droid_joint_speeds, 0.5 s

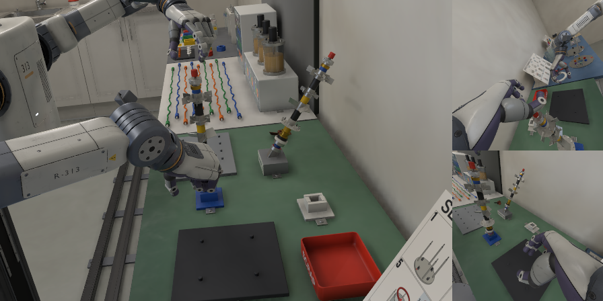R joints 95 84 -100 121 108 -45 12, 443 -252 203, -19 41 -89, 91 42 0, 40, tips 15 19 125, 24 74 125, 7 74 126, -10 40 66, -22 39 60. L joints 108 50 -89 119 99 -41 16, 471 24 365, 9 -33 -94, -48 81 -33, 22, tips 60 -55 104, 18 -112 116, 4 -71 121, -12 -49 102, -20 -41 79. Torso joints 652. Camera 491 -976 612, 3 90 -43, 99 -8 -9

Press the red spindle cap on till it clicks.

[0.00, 0.00, 0.00, 0.00, 0.00, 0.00, 0.00, 0.58, 0.000, 0.000, 0.000, 0.000, 0.000, 0.000, 0.000, 0.000, 0.000, 0.000, 0.000, 0.000, 0.000, 0.000, 0.000, 0.00, 0.00, 0.00, 0.00, 0.00, 0.00, 0.00, 0.81, -0.019, -0.032, -0.021, -0.004, 0.030, 0.021, 0.000, -0.012, -0.002, -0.003, -0.076, -0.013, -0.021, -0.104, -0.012, 0.000]
